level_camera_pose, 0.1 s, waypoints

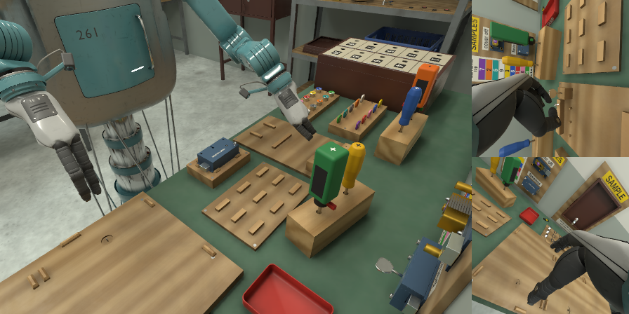R -275 312 372, 0 100 0, 67 0 -75, 96, tips 15 -12 123, 21 106 124, 4 106 125. L 169 423 637, 50 84 21, -29 -7 95, 4, tips 18 -33 107, 18 -62 108, 6 -43 74. Base. Camera 1317, -2 61 79, 100 3 0
R431578343500600500567500425096t500500500i500500500m500500500 L542606409550584521471493595004t500500500i500500500m500500500 B500500500

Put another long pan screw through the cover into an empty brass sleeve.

L548605409544589516475495597005t500501500m500500499
